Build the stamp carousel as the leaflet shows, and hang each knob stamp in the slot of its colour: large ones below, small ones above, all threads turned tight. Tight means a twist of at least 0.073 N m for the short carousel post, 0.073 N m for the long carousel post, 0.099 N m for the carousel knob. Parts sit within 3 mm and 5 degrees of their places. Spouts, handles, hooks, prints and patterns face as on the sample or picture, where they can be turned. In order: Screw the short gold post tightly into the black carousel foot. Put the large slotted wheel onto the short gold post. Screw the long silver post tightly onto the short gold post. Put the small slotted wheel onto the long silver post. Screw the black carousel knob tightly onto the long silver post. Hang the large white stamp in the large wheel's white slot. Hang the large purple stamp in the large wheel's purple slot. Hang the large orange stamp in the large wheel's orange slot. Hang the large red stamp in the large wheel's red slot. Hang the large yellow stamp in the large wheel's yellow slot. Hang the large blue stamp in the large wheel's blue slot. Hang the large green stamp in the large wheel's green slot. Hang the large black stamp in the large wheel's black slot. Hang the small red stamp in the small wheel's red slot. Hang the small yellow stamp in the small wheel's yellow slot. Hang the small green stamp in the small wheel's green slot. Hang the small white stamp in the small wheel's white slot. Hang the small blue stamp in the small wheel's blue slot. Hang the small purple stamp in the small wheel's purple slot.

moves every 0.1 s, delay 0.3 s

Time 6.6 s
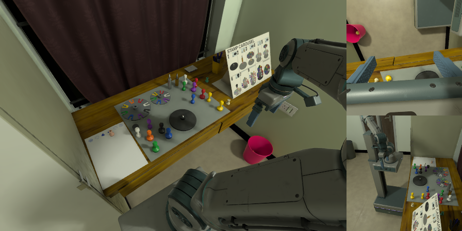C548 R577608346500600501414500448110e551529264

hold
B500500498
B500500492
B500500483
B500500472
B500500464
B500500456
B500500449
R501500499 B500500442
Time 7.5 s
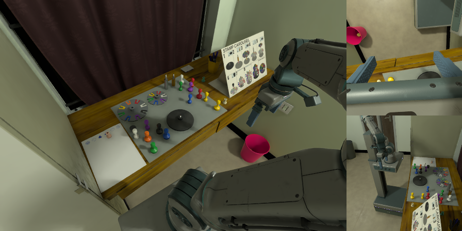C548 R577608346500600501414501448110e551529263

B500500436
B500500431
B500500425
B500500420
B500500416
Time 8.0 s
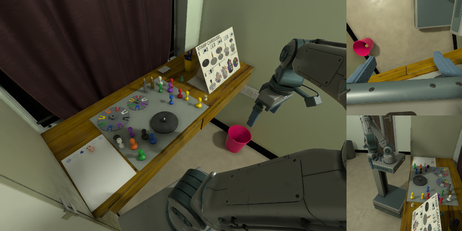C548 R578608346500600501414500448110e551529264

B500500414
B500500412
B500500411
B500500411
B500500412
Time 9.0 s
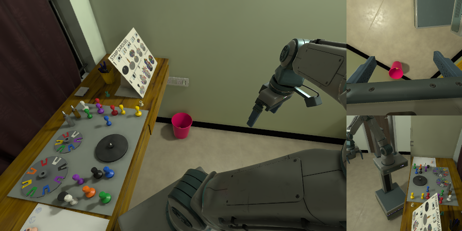C548 R578608346500600501414500448110e551529264

B500500436
B500500443
B500500451
B500500458
B500500466
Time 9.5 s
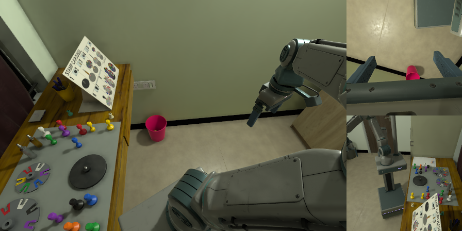C548 R578608346500600501414500448110e551529264

R499500501 B500500475
B500500484
B500500493
B507500498
B522500500
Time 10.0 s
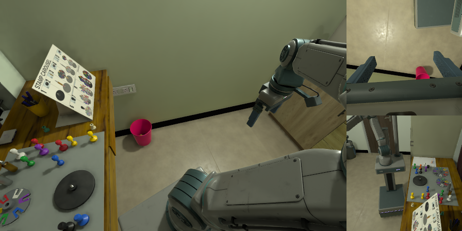C548 R577608346500600501414500448110e551529264

B539500501
B549500500
B550500500
B543500500
B528500500
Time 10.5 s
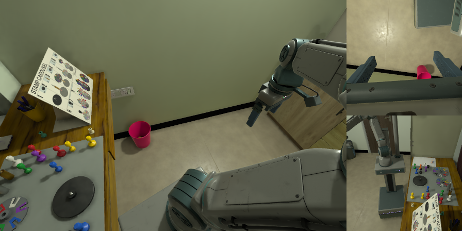C548 R577608346500600501414501448110e549529266

B511500502
B500500507
B497500517
B499500530
R498500502 B500500541
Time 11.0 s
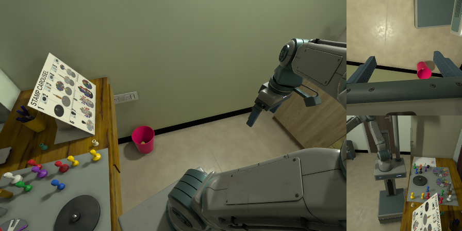C548 R577608346500600501414500448110e551529263

B500500550
B500500558
B500500565
B500500572
B500500578
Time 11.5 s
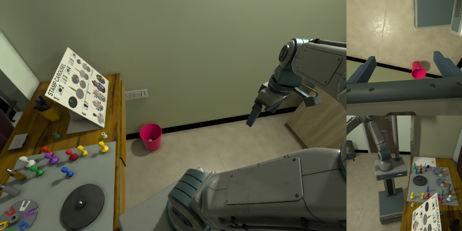C548 R577608346500600501414500448110e551529264

B500500582
B500500585
B500500586
B500500587
B500500585
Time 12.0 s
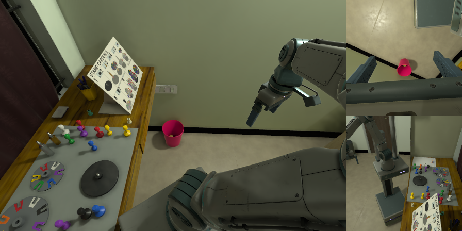C548 R577608346500600501414500448110e551529265

B500500582
B500500577
B500500571
B500500565
B500500557
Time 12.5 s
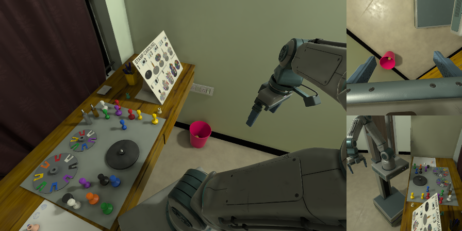C548 R577608346500600501414500448110e551529265

B500500548
B500500538
B500500527
B500500517
R501500499
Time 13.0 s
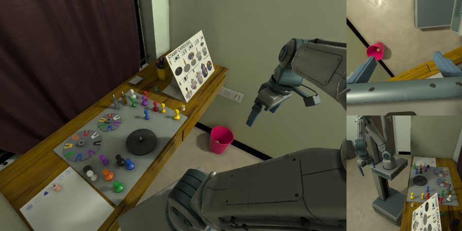C548 R577608346500600501414501448110e551529264

hold
hold
hold
R499500501 B500500500
R493502504500498500500
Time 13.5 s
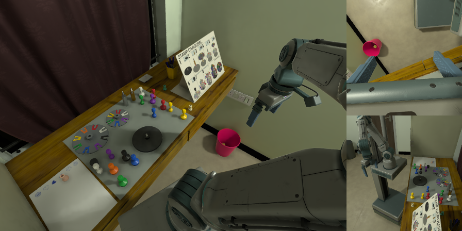C548 R577608346500600501414501448110e551529264

R484504510500494500460
R470508520500489500460
R458511528499485500460
R449514534499482500472
R446514536500481500500
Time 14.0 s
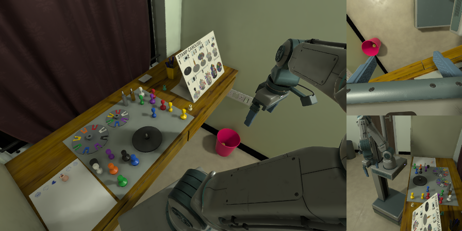C548 R571610350500600501419501442070e551528267

R446514536501481501500e501498538
R446514536501481501500e502501541
R448514535500481500500e503504544
R449514535500481500500
R448513535500482500500
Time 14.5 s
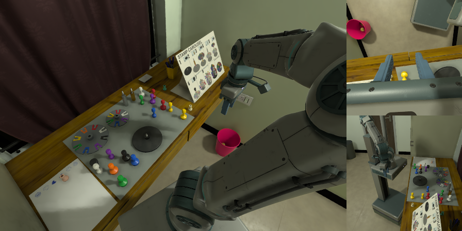C548 R547616366500600500439500420042e550527286

R448514536501482501500
R446514536501481501500
R445514536501480500500
R444514537501480500500
R444515537500480500500
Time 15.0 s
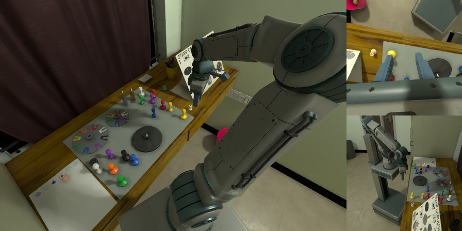C548 R520624384499600500468500405042e553533312

R445515536500480500500
R445515536501480500500e475529553
R444514536501481501500e469530549
R444514537501481501500
R445514537501481500500
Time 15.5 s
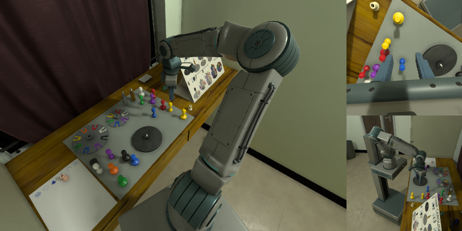C548 R492631403500600499503499400042e545547342

R445515537501480500500
R445514537501480500500
R446514537500481500500
R448514535500482501500
R452513532501483501500
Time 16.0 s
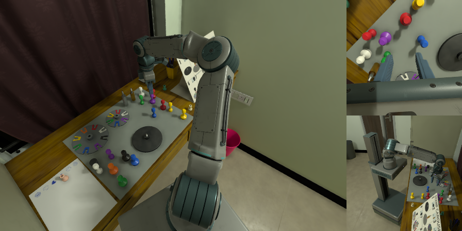C548 R461640423500600500540500408042e524566364

R464509524501487501500
R477505516501491500500
R490502508
hold
R501499501
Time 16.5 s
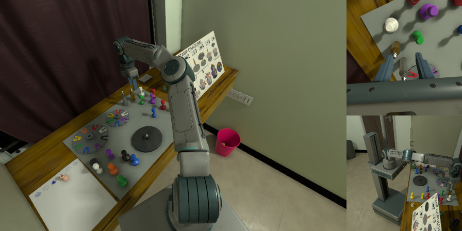C548 R440646437500600499562499422042e499585372

hold
hold
hold
R500499501
R500499501
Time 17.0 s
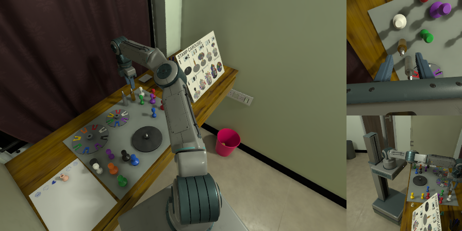C548 R439646438500600500563500422042e498585372

hold
hold
R498509501
R496519502
R496528501
R498531500
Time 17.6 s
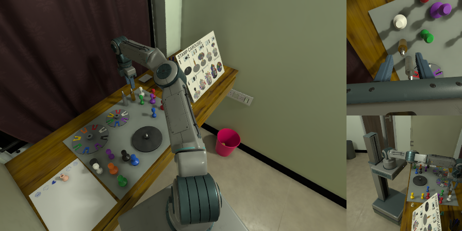C548 R439647438500600500563500422042e497586372

R500529500
R500524501
R499516500500499501500
R500511499
R500506500500500500500e498499499
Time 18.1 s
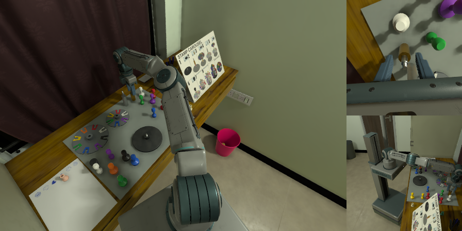C548 R438661438500600500563500422042e497593374

R500503500e498498499
hold
hold
hold
R500500500500500500478
